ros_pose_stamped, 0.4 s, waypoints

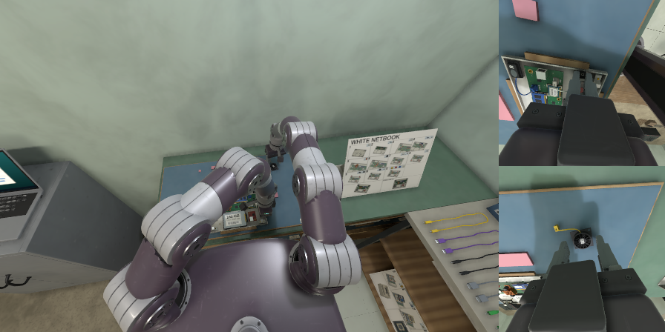R 580 -234 57, 0 0 -100, 13 -99 0, 53. L 321 -122 40, -1 1 -100, -100 1 1, 11. Base. Camera 14 -13 851, 57 -9 -81, -16 -99 0
right_pose: {position: {x: 0.5800, y: -0.2342, z: 0.0571}, orientation: {x: -0.998, y: -0.066, z: -0.001, w: 0.000}}
right_gripper: {position: 0.0527}
left_pose: {position: {x: 0.3213, y: -0.1218, z: 0.0400}, orientation: {x: 0.704, y: -0.710, z: -0.004, w: 0.000}}
left_gripper: {position: 0.0107}
base: {forward: 0.0000, left: 0.0000, turn_left: 0.000}

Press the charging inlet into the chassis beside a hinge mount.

right_pose: {position: {x: 0.5807, y: -0.2345, z: 0.0565}, orientation: {x: -0.998, y: -0.066, z: 0.000, w: 0.000}}
left_pose: {position: {x: 0.3219, y: -0.1197, z: 0.0390}, orientation: {x: 0.704, y: -0.710, z: -0.003, w: -0.001}}
left_gripper: {position: 0.0000}
base: {forward: 0.0001, left: -0.0001, turn_left: 0.000}
